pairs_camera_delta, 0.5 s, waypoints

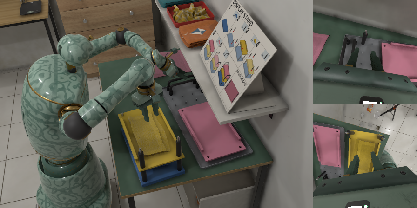R -19 44 1282, 13 78 62, -76 48 -44, 36. L 145 -153 1768, 76 36 55, 22 65 -73, 35. Base. Camera 1237, -7 -74 -67

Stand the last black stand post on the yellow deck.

R: position x=+0 y=+0 z=+0 | L: position x=+86 y=+24 z=+52 rotation rx=-0.1 ry=-2.3 rz=-2.2 | base forward=+0 left=+0 turn_left=+0.0
